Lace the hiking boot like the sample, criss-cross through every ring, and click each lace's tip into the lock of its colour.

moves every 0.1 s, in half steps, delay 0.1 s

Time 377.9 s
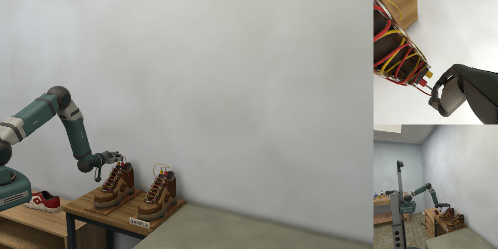C515 R418670715591508540460495592000t518539606i519552609m507545563e367580641

R500500500500500500500
hold
hold
hold
hold
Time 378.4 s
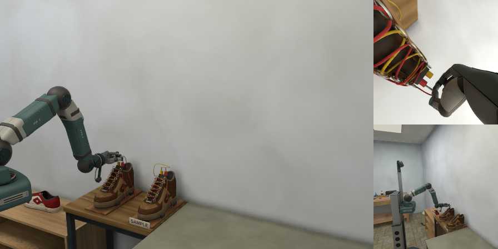C515 R418670715591508540460495592000t517539606i519552609m507545563e367580641

hold
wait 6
R498496501
R497492499
R498492496
R498496495499500503500
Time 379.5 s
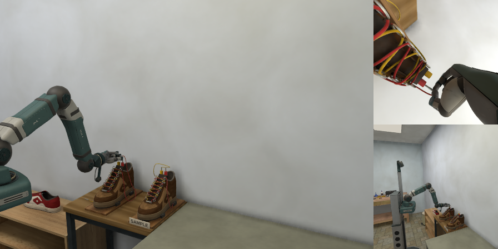C515 R418669715591508540460495592000t517539606i519552609m507545563e367580640

hold
hold
hold
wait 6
R500504500
R500508500
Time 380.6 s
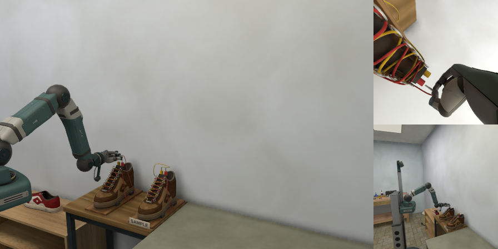C515 R417669714591509540460495592000t517539606i519552609m507545563e367579640

R500510500
R500508500
R500508500
R500510500
R500512500
